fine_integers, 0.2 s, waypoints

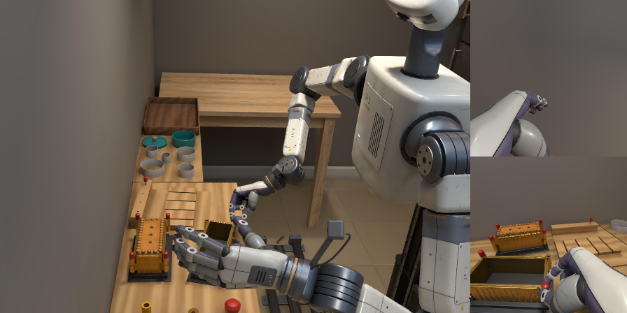R 392 -230 96, 35 51 -78, 86 -50 6, 0, tips 15 36 123, 16 58 125, 7 45 63, -10 43 56, -22 42 51. L 517 317 474, 52 -85 3, -84 -52 -19, 96, tips 15 12 123, 21 -106 124, 4 -106 125, -13 -107 122, -28 -104 102. Base. Camera 575 958 953, -12 -87 -47, -99 11 6
39161,-22989,9599,-23482,-13872,-8660,0,1544,3641,12336,1592,5773,12473,696,4506,6281,-1018,4336,5566,-2204,4185,5109,51743,31690,47389,15233,-10568,17508,9600,1504,1196,12310,2112,-10564,12424,396,-10617,12530,-1256,-10691,12154,-2814,-10436,10223,0,0,0

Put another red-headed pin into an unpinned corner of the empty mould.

39154,-23004,9146,-23484,-13871,-8651,1,1722,6138,11236,2104,3326,11305,693,4517,6287,-1030,4363,5533,-2164,4189,5128,51786,31707,47311,15233,-10566,17508,9600,1504,1196,12310,2112,-10563,12425,397,-10616,12531,-1257,-10692,12153,-2814,-10436,10223,-5,-67,-1
